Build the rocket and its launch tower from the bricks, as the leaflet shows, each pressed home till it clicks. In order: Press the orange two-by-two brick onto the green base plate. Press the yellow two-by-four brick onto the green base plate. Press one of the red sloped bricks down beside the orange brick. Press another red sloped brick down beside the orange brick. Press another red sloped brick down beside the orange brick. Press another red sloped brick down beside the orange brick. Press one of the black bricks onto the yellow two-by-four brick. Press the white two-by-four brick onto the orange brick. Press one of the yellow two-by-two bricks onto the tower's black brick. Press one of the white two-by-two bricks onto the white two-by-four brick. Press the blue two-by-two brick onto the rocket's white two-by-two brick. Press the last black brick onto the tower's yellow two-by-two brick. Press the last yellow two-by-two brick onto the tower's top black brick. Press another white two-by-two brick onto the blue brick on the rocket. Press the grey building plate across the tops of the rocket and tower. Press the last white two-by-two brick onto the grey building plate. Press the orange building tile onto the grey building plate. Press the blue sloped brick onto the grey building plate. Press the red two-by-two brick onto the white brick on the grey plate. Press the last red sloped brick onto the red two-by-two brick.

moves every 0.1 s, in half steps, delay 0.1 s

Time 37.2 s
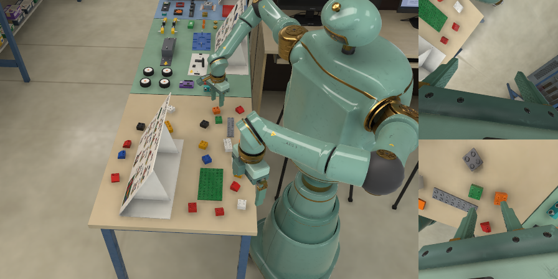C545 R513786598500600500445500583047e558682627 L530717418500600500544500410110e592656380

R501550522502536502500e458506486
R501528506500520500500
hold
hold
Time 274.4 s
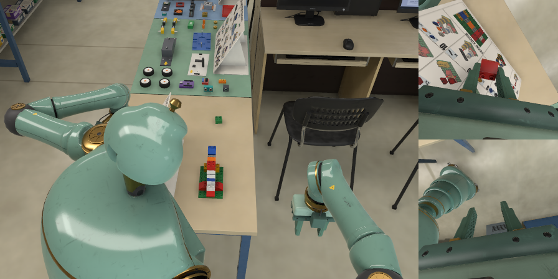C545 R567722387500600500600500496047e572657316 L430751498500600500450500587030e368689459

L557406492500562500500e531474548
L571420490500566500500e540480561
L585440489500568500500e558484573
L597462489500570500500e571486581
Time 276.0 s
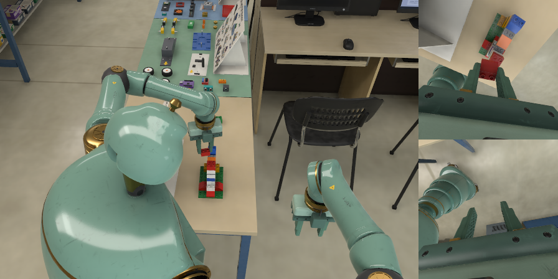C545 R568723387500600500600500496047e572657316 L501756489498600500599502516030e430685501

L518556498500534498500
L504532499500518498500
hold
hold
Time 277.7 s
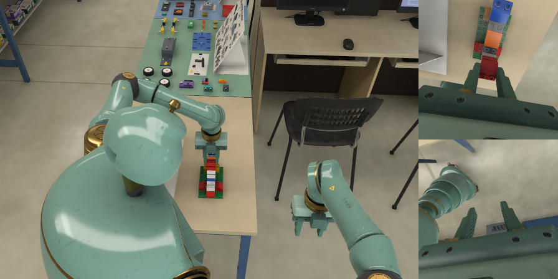C545 R567722387500600500600500496047e572657316 L505767489500600500600500496030e437691500

L498506500
hold
hold
L498502500
L498498498
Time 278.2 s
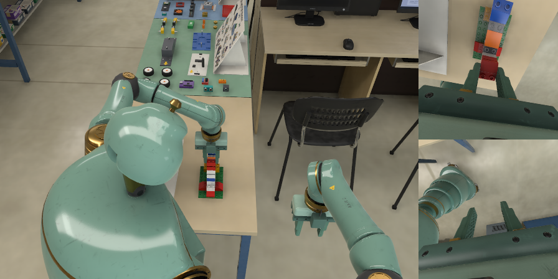C545 R567723387500600500600500496047e572658316 L505767489500600500600500496030e437691500

hold
L500500500
hold
L498500500
L498500498
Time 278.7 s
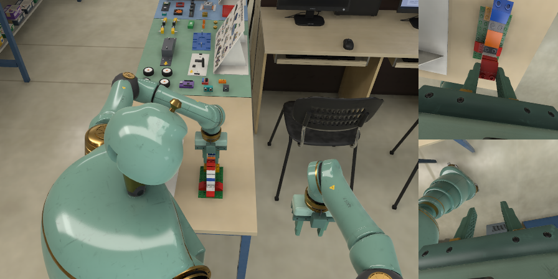C545 R568722387500600500600500496047e572657316 L505767489500600500600500496030e437691500

L500500498
L502500498
L502500502
L500500502
L496502501
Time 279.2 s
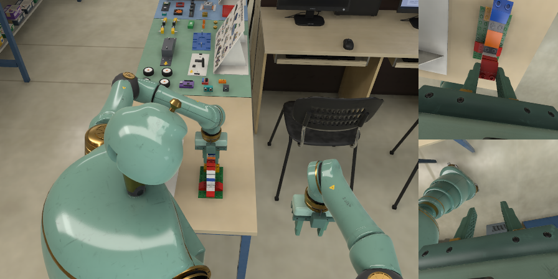C545 R567722387500600500600500496047e572657316 L505767489500600500600500496030e437691500

L498510500
L498518498500500502500
L500518498
hold
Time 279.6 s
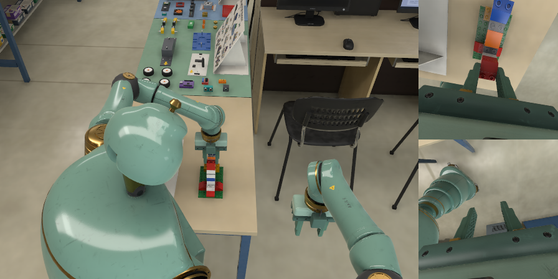C545 R567722387500600500600500496047e572657316 L505768489500600500600500496030e437691500

L498508500
L498502500
L498500498
hold
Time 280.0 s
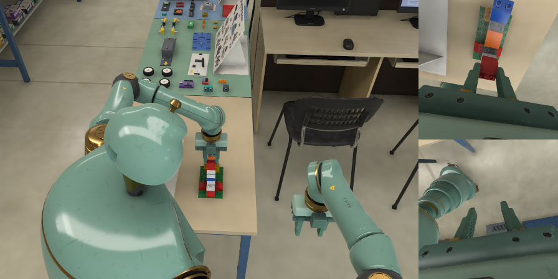C545 R568723387500600500600500496047e572658316 L505768489500600500600500496030e437691500

hold
hold
hold
L500500500498500500516
hold
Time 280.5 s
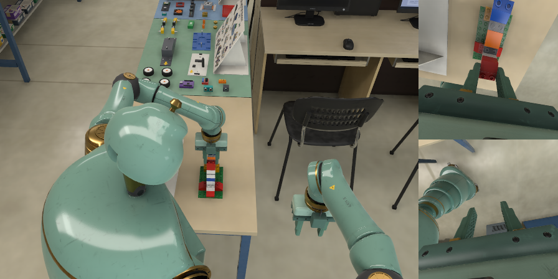C545 R568722387500600500600500496047e572657316 L505768489499600500600501495030e437691500

L500500500500500500500
hold
hold
hold
L498478500
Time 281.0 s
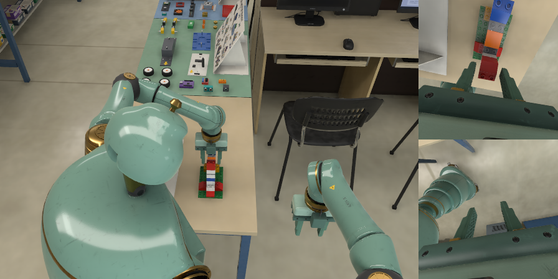C545 R568723387500600500600500496047e572657316 L505768489499600500600501496046e437691500

L498442500
L500414498
L500404498
L500426498
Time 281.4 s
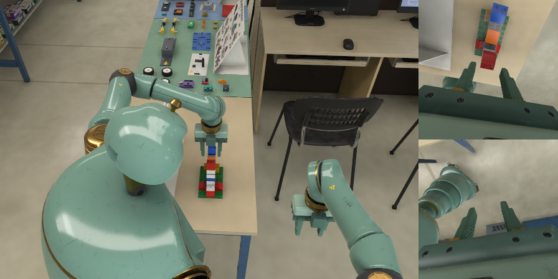C545 R568722387500600500600500496047e572657316 L505756489500600500600500496046e435688501

L500464500
hold
L498498500
hold
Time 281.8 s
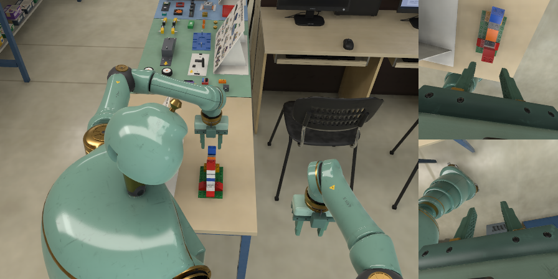C545 R568723387500600500600500496047e572657316 L505749489500600500600500495046e434684501

hold
hold
L500500500
hold
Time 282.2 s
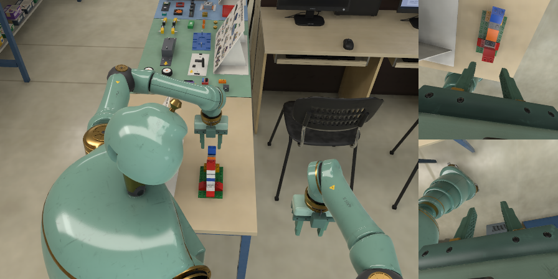C545 R568723387500600500600500496047e572657316 L505748489499600500600501495046e434684501

hold
hold
hold
hold
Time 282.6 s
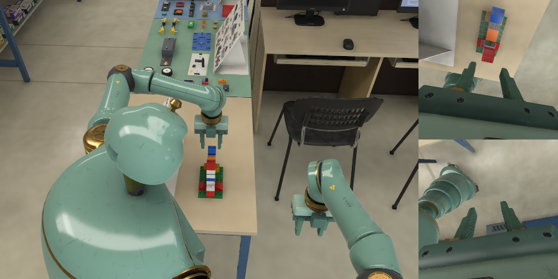C545 R568723387500600500600500496047e572657316 L505748489499600500600501495046e434684501

done
